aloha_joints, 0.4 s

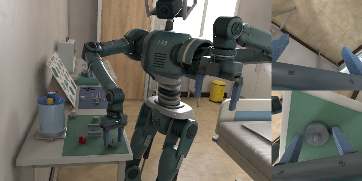R joints 86 -6 -117 82 -90 63 -5, 377 90 20, -1 0 -100, 100 8 -1, 64. L joints 49 110 -31 115 -70 101 -166, 279 473 328, 1 1 -100, -1 100 1, 110. Torso joints 470. Base. Camera 879 849 544, -59 -75 -30, -80 60 8
[0.852, 1.918, -0.545, 2.007, -1.225, 1.766, -2.890, 1.00, 1.502, -0.111, -2.042, 1.429, -1.569, 1.108, -0.096, 0.58, 0.470, 0.000, 0.000, 0.000]

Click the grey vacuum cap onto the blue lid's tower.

[0.852, 1.918, -0.545, 2.007, -1.225, 1.766, -2.890, 1.00, 1.491, -0.115, -2.049, 1.420, -1.576, 1.099, -0.097, 0.21, 0.470, 0.000, 0.000, 0.000]
